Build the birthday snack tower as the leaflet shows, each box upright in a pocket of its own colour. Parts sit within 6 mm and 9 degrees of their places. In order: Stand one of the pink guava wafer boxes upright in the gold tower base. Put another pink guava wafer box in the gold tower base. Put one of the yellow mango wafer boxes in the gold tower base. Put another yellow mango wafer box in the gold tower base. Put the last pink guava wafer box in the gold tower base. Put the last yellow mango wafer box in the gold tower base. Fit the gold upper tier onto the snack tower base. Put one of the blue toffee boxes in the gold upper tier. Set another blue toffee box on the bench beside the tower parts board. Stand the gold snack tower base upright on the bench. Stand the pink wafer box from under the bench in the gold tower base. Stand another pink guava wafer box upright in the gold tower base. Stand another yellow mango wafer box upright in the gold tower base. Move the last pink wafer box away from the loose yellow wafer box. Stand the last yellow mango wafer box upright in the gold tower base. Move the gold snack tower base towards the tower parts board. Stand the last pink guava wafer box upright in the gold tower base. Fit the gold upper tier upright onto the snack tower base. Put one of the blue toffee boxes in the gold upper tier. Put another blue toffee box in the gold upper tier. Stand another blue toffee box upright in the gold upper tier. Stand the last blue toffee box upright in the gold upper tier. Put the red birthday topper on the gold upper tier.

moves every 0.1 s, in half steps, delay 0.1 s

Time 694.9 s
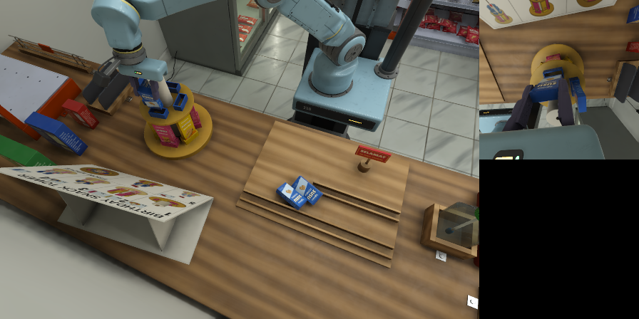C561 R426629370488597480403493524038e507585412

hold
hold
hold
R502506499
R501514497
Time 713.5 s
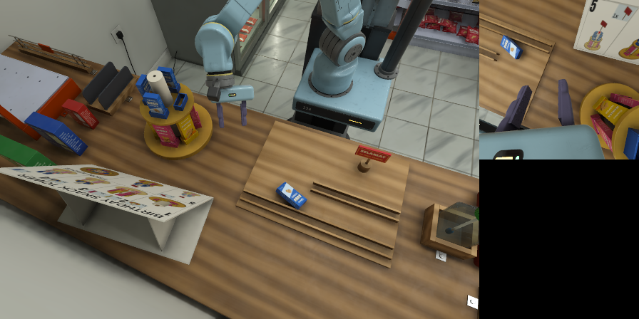C561 R479643352502579438402489484045e537564426

R547528455529486514500
R548528456529486517500
R546528457528488520500
R548528458528488520500
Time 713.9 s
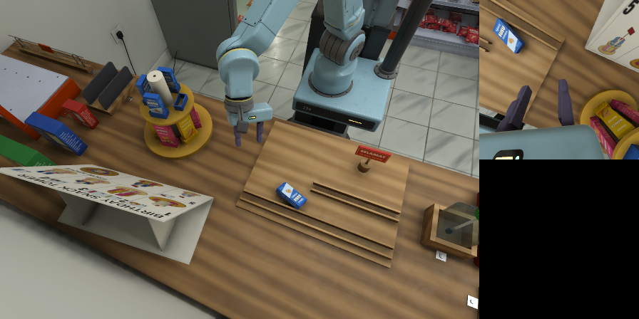C561 R489650343496590457406482471045e541565417

R549528460526486521500
R548526463524486522500
R548526463524488522500e531512454
R549528460524488522500
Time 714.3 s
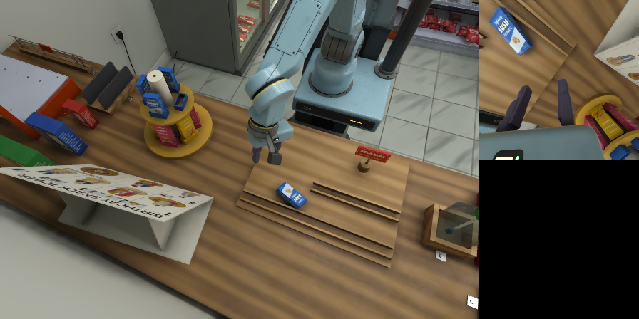C561 R500655334485595474413475457045e548566407

R550528462522486522500
R553526463521484525500
R553524463521484525500
R554526460521486523500
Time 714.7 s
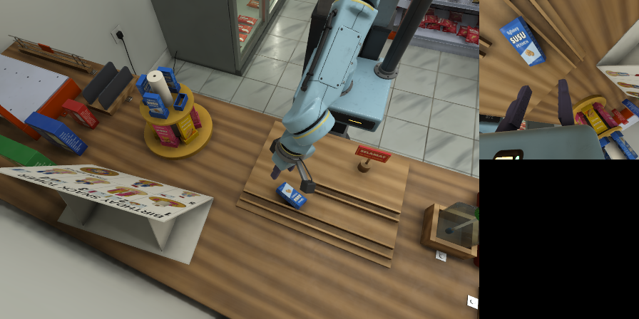C561 R511661326470595488424468443045e556570396

R559530457517488521500
R563530455512490519500
R552522465506494513500
R539516474503496505500
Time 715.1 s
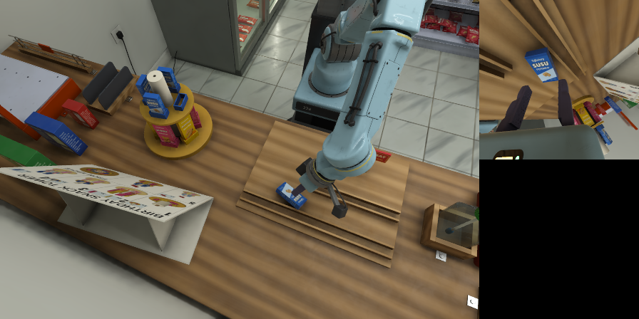C561 R523667316456590495434465433045e568576384

R523512484
R513508491
hold
hold
